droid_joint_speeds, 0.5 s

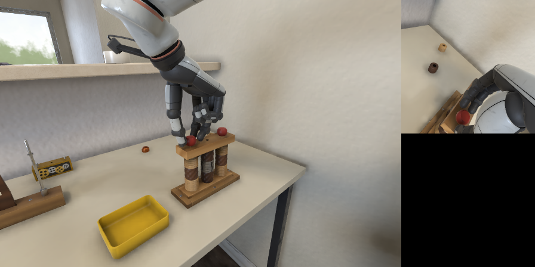R joints -17 1 100 -67 100 71, 547 7 184, 2 2 -100, 18 -98 -1, 33, tips 21 39 177, 34 94 179, 9 93 178, -14 57 94, -30 55 85. Torso joints 347. Base. Camera 186 276 360, 72 -60 -36, -65 -76 -1

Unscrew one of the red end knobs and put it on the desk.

[0.16, 0.60, -0.76, -0.45, 1.52, 0.34, 0.75, 0.000, 0.000, 0.000, 0.000, 0.000, 0.000, 0.000, 0.000, 0.000, 0.000, 0.000, 0.000, 0.000, 0.000, 0.000, 0.000, 0.000, 0.000, 0.000]
